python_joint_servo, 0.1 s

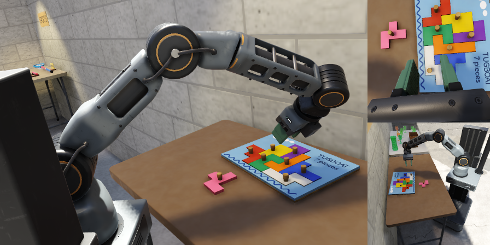R joints 74 46 73 -141 -82 -126, 312 -462 151, 52 42 -74, 63 -78 0, 38. Torso joints 448. Base. Camera -474 -359 502, 92 18 -34, 13 -98 -16
arm.servo_j([1.293, 0.806, 1.272, -2.470, -1.436, -2.197])
arm.gripper.move(0.038)
torso.move(0.448)
base.move(0.000, 0.000, 0.000)

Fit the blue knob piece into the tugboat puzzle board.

finish()
